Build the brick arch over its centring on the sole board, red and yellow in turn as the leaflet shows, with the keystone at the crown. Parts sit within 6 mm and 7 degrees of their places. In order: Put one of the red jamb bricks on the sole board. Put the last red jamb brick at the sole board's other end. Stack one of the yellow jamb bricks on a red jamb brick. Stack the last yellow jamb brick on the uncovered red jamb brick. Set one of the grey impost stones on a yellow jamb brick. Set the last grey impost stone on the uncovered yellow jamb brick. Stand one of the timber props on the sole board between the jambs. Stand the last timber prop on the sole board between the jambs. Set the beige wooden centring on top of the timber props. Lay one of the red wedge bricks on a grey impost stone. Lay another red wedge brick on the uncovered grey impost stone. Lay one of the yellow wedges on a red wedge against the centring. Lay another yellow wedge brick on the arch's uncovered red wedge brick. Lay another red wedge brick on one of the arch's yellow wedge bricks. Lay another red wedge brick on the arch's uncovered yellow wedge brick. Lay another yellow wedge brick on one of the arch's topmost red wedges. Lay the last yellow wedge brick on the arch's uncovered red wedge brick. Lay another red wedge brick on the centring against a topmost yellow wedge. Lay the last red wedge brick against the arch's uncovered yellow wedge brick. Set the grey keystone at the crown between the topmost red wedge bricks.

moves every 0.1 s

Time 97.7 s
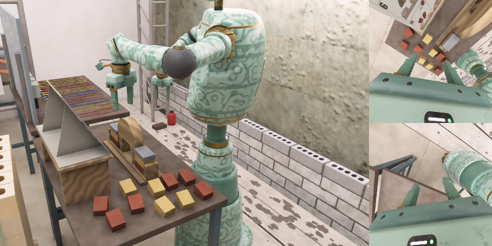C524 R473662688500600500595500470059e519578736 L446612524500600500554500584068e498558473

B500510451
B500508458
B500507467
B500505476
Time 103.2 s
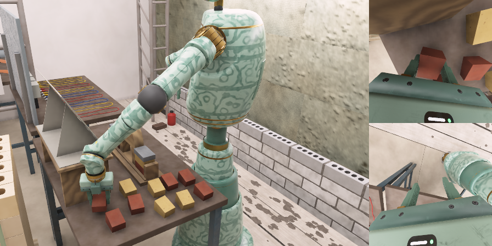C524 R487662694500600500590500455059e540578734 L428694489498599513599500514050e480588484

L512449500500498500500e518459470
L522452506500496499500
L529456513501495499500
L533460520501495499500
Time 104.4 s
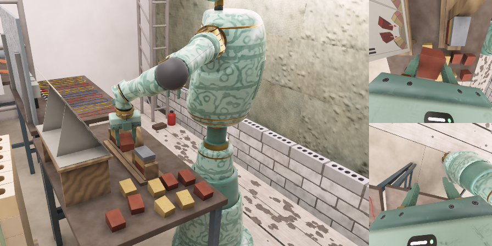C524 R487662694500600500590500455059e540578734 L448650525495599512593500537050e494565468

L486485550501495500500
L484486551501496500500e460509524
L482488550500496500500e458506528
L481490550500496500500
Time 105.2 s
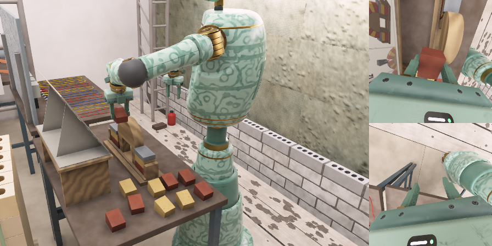C524 R487662694500600500590500455059e540578734 L433641568494599512588500548050e462572496

L481499550501497501500
L481501550501497500500
L482506549500497500500
L482511549500497501500
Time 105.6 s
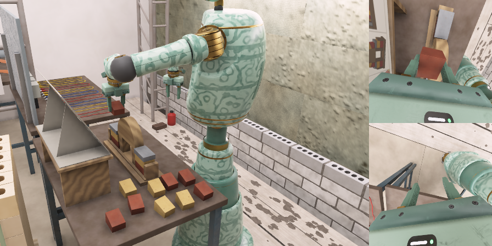C524 R487662694500600500590500455059e540578734 L425642590494599512585499552050e452574517

L485519546501498501500
L488526542501498501500
L492533534
L496535526501499501500
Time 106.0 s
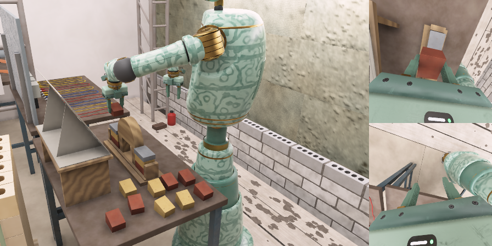C524 R487662694500600500590500455059e540578734 L420653609493599511584500555050e451582537

L499531516
L501526509
L502519504
L502514502
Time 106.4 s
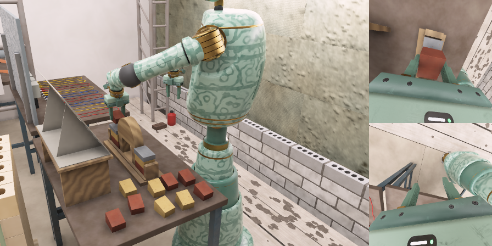C524 R487662694500600500590500455059e540578734 L420665614493599512583500555050e453588545

L501509500
L501506500
L502503500
L501502499
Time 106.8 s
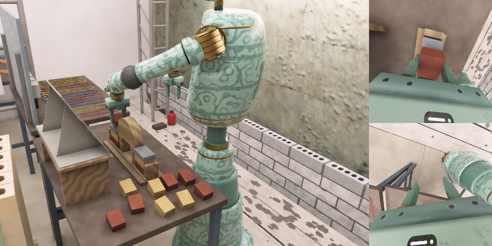C524 R487662694500600500590500455059e540578734 L421668615492599512583500555050e454590546

hold
hold
hold
L501499499
L502501498499500500500
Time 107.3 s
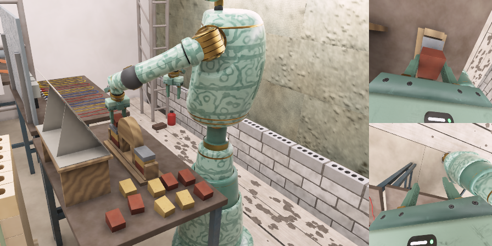C524 R487662694500600500590500455059e540578734 L421669614492599512584500555050e454591546

L502502497498500500500
L502503497
L502503497499500500500
L502503497
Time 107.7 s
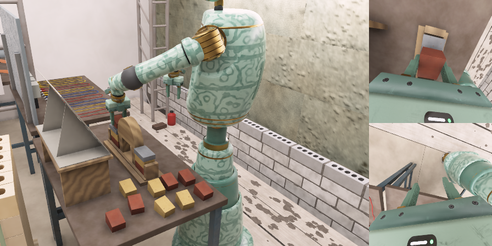C524 R487662694500600500590500455059e540578734 L421670613492599510583501555050e455591546

L501503498499500500500
L501503498
L501503499
L501502499
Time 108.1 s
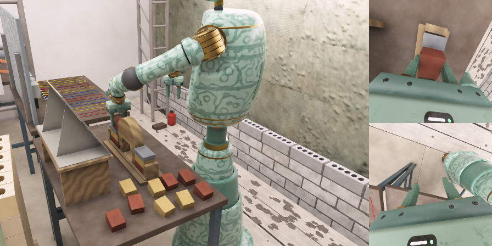C524 R487662694500600500590500455059e540578734 L422672612492599509584501555050e455592546

L501501499500500500515
L501501499
hold
hold
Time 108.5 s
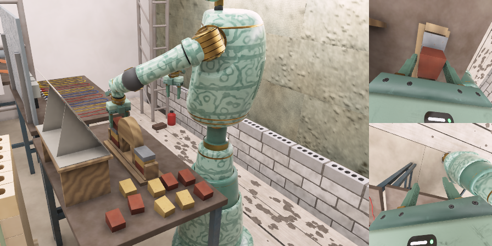C524 R487662694500600500590500455059e540578734 L422673612492599509584501555065e455592546

hold
L500500500
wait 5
L501500500
hold
hold
L501499499
hold
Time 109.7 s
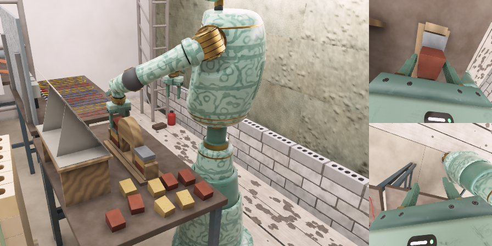C524 R487662694500600500590500455059e540578734 L422673612492599509583501555065e455592546

L500497499
L501487499e495490495
L502474497500499500500
L504462491500495499500
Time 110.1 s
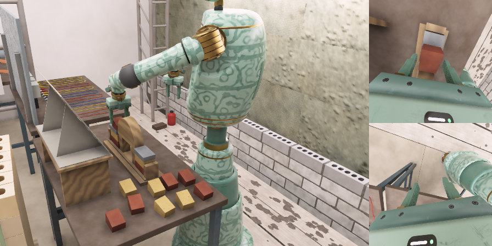C524 R487662694500600500590500455059e540578734 L422665611492599509583501556065e453589544

L506456483500489498500
L509458471501480497500
L512465461501471496500
L515474454501467496500
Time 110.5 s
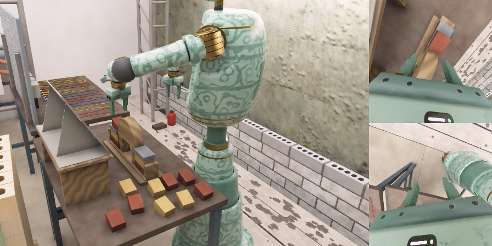C524 R487662694500600500590500455059e540578734 L426649598492599509559497581065e451578528

L517482451501465495500
L518489450500465495500
L519494450500464495503
L520499450501464495500
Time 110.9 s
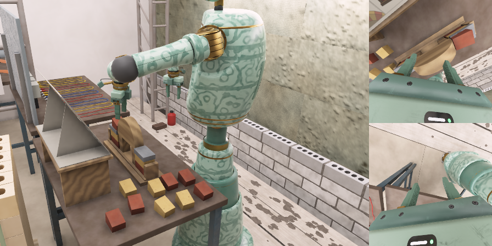C524 R487662694500600500590500455059e540578734 L434645576494600507510494599068e455572508

L521502449501465496500
L521507449500465496500
L520512451500464496500
L520517451500464496500
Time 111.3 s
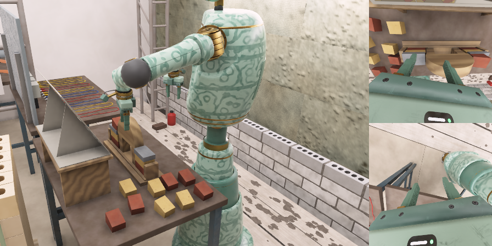C524 R487662694500600500590500455059e540578734 L442648555496600505458493590068e467571489

L519521452500465497500
L519524454500466497500
L519526454500466497500
L518528455499467497500
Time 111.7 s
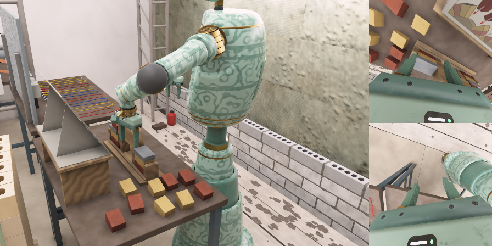C524 R487662694500600500590500455059e540578734 L450659534498600504418496557068e481571477

L517529456499467498500
L515530457499468498500
L515531456499469498500
L514533457499469499500
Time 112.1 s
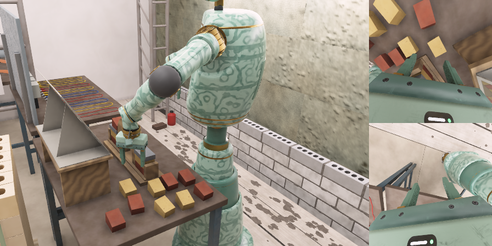C524 R487662694500600500590500455059e540578734 L456673515499600502401499513068e490571471

L512533458499470499500
L510532460499472499500
L508529465500475499500e502504500
L506523473500480500500e498504502
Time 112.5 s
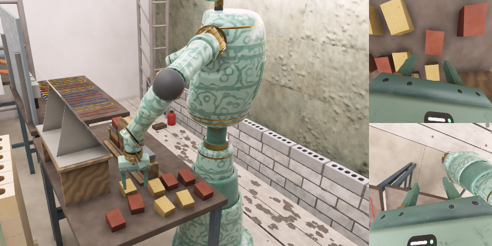C524 R487662694500600500590500455059e540578734 L460687499500600501404501472068e493573470

L503515482499486500500
L503509489499492500500
L501505495
L500502498500499500500
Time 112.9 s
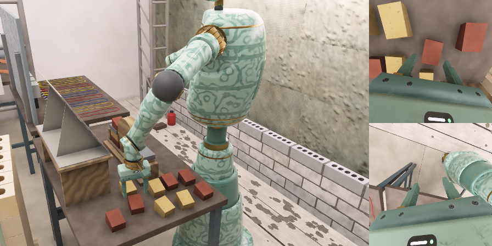C524 R487662694500600500590500455059e540578734 L461690494500600500407500462068e493574471

hold
hold
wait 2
L501512498499500500500
L501524496498500500500
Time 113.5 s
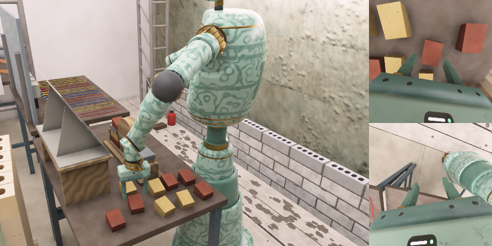C524 R487662694500600500590500455059e540578734 L461692494500600500407500462068e492576472

L500526497
L500521499
L501515499
L501509500500500500476
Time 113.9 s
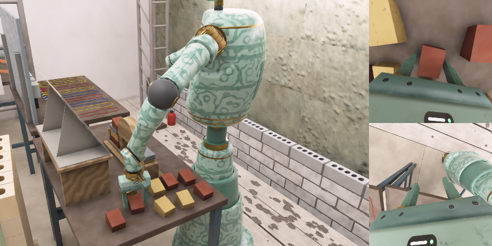C524 R487662694500600500590500455059e540578734 L461702493501600499407500462068e489583476

L500504500
hold
hold
hold
L501500500499500500493
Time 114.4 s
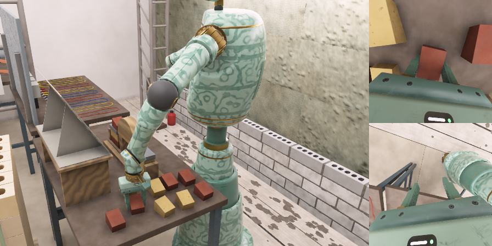C524 R487662694500600500590500455059e540578734 L461703493500600499407500462050e488583476

hold
L500500500500500500500
hold
hold
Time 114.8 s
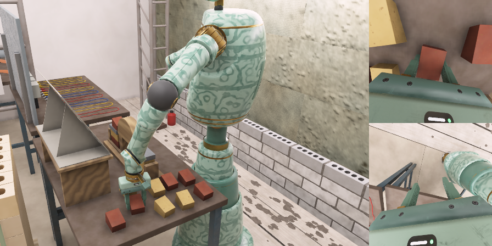C524 R487662694500600500590500455059e540578734 L461703493500600499407500462050e488583476

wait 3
L500501500
hold
hold
L499489500
L500477501500503500500
L502471508500514499500
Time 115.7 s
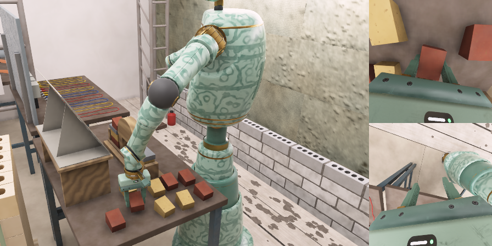C524 R487662694500600500590500455059e540578734 L461698493500600498407500464050e490580474

L504471516500526499500
L505474521500533500500
L505478522501535500500
L504481522501535499500
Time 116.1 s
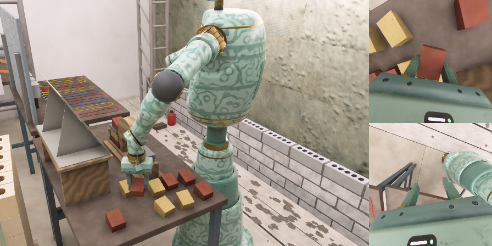C524 R487662694500600500590500455059e540578734 L463687501500600498400500508050e492574471

L504482522500535499500
L503481522500536500500
L503481522501535500500e496493500
L502481522501535500500
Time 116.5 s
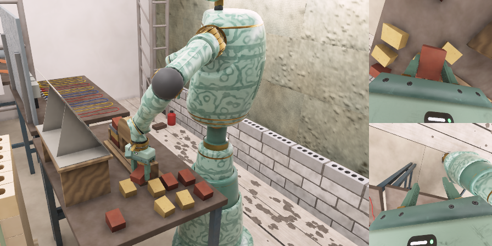C524 R487662694500600500590500455059e540578734 L464679511500600499419501558050e492572471

L501482522500535500500
L501482523500535500500
L500483524500535500500
L499484524500535499500
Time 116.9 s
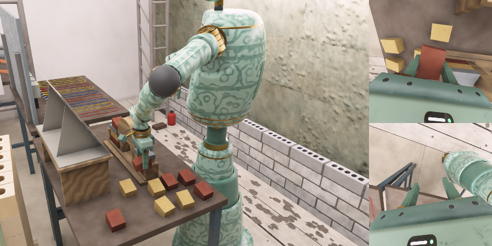C524 R487662694500600500590500455059e540578734 L465672521500600499459501591050e490571472

L499486525501536499500
L498489525501536500500
L498491527500536500500
L497495528500535500500
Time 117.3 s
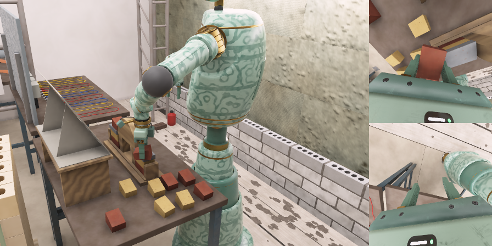C524 R487662694500600500590500455059e540578734 L464667532500600499513501599050e484573475

L496498529500535500500e476506518
L496501529500535500500e475506520
L496502528500534500500e476506521
L496503526501530500500
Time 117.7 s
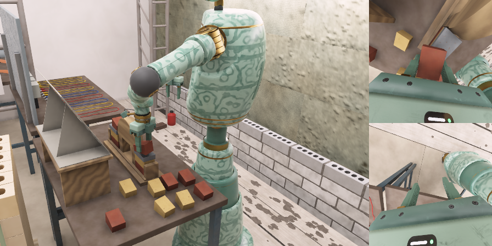C524 R487662694500600500590500455059e540578734 L462668545500600499561501579050e473576484

L496503522501525500500
L498503516500518500500
L499501510500512501500
L499500506500507500500
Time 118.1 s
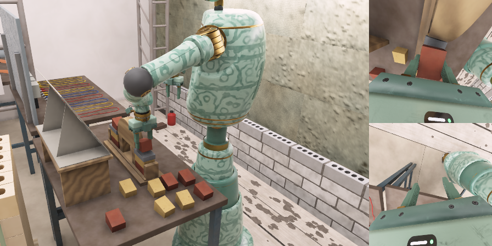C524 R487662694500600500590500455059e540578734 L461669552500600499581501558050e468578490

L500500504500504500500
hold
hold
hold
hold
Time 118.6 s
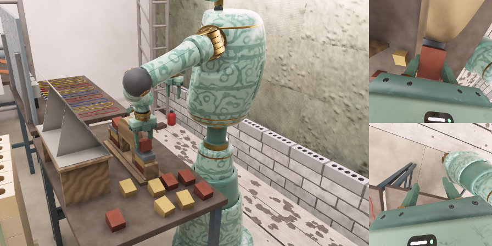C524 R487662694500600500590500455059e540578734 L461669553500600499583501555050e467578491

hold
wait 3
L500501502
L499502503
L498502503
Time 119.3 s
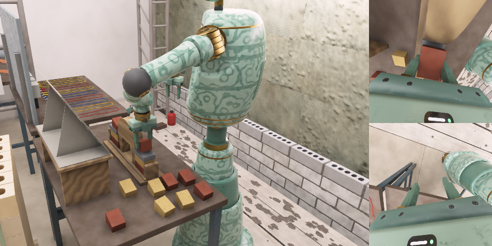C524 R487662694500600500590500455059e540578734 L461670554500600499583501555050e467579492

L498502502
L499503502
L499503502
L499503502
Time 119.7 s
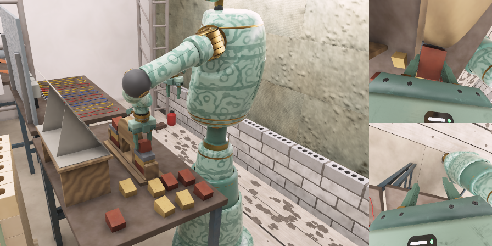C524 R487662694500600500590500455059e540578734 L460672555500600499583501555050e466580493

L499503501
L500502501
L500502501501500500515
hold
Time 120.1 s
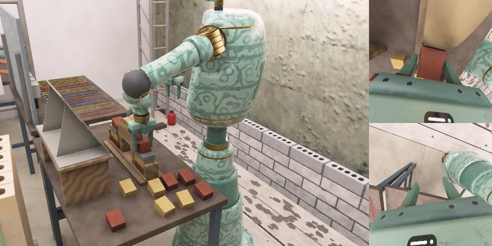C524 R487662694500600500590500455059e540578734 L460673555500600500583500555065e466581494

L501501499
hold
hold
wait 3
L500488500
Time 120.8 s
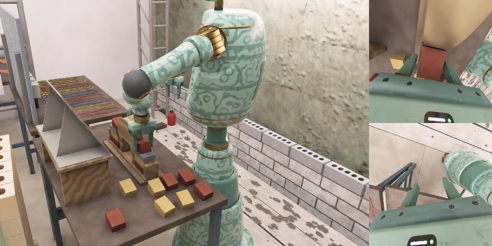C524 R487662694500600500590500455059e540578734 L460674555500600500583500555065e466581494

L500476500
L501470499500500501500
L501469495
L502475483502500502500
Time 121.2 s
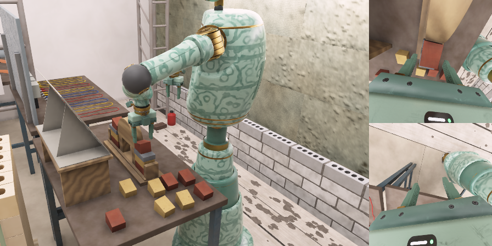C524 R487662694500600500590500455059e540578734 L460662554499600500583501555065e468575490

L503486472504500503503
L503500463506500504500
L502511459507500504500
L500520458507500505500
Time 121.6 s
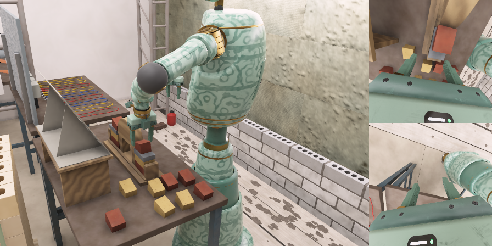C524 R487662694500600500590500455059e540578734 L461661540494599508583501555068e483570475

L498527459506500505500
L496531462506499505500
L494534464506499505500
L491536467505500504500
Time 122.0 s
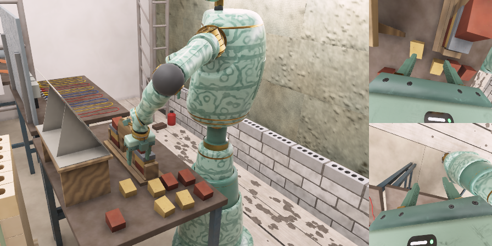C524 R487662694500600500590500455059e540578734 L459674523487598517583501556068e493569469

L488535472503500503500e492508505
L486529481
L486522489
L490514495500499500500
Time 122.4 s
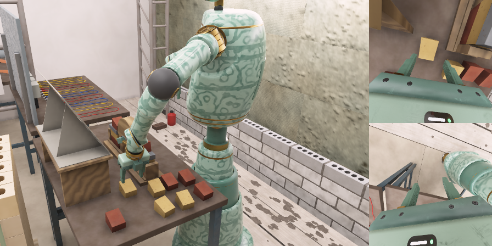C524 R487662694500600500590500455059e540578734 L453687514485597520583501555068e489574473

L493507498
L496504499
L498502501
L499501500
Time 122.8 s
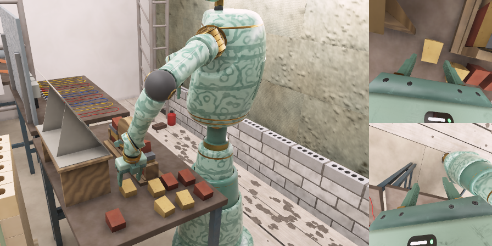C524 R487662694500600500590500455059e540578734 L451689514485597520583501556068e487575474

hold
hold
hold
L500509501
L500518502
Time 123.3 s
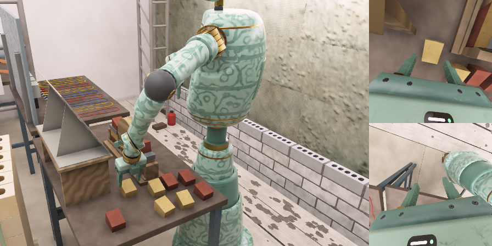C524 R487662694500600500590500455059e540578734 L451691514484597520583502556068e486576475

L499520503
L498517503501500500500
L499511502
L500506501500500500476
